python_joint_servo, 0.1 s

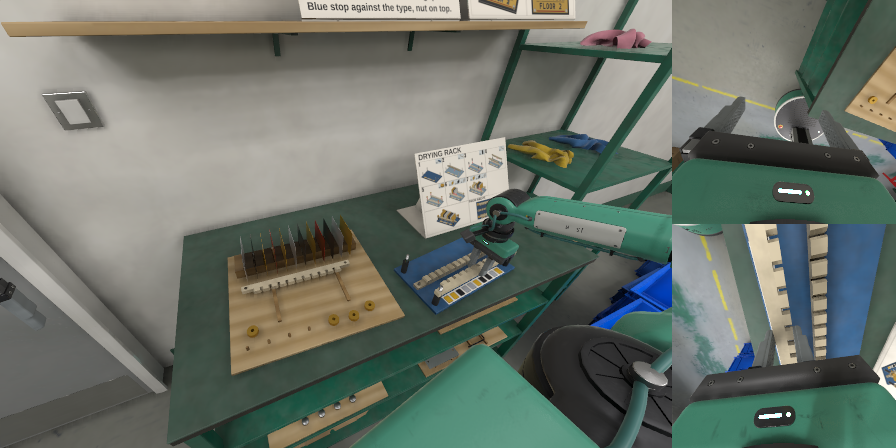R joints 83 106 -100 107 -93 73 -85, 339 -651 73, 0 0 -100, 100 -5 0, 27. L joints 99 55 -87 107 98 -98 53, 553 287 264, 0 0 -100, 0 -100 0, 110. Torso joints 620. Base. Head -32 38. Camera 127 -46 624, 67 -41 -62, -53 -85 0
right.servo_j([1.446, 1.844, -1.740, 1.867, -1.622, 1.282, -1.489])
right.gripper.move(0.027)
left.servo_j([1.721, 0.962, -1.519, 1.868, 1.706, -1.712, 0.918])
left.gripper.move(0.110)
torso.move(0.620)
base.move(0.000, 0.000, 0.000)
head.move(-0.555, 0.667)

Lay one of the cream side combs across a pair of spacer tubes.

right.servo_j([1.445, 1.845, -1.742, 1.868, -1.622, 1.280, -1.489])
right.gripper.move(0.040)
